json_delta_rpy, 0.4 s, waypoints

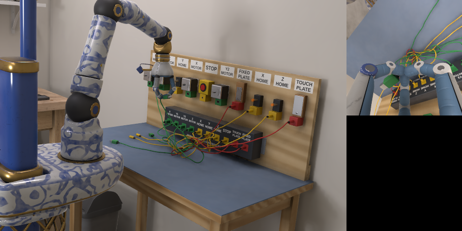R 469 75 241, -2 -10 -99, 93 36 -6, 0, tips 0 -7 134, 7 4 130, -7 5 134. Base. Camera -689 -1252 582, 66 71 -23, 74 -67 7

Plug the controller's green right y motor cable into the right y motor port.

{"arm": {"position": {"x": 29.9, "y": -8.6, "z": 1.1}, "rotation": {"roll": -1.4, "pitch": 0.0, "yaw": 33.4}, "thumb": {"thumb_x": 0.0, "thumb_y": 7.1, "thumb_z": -5.4}, "index": {"index_x": -3.8, "index_y": -2.0, "index_z": -3.0}, "middle": {"middle_x": 11.0, "middle_y": -8.0, "middle_z": -9.0}}}
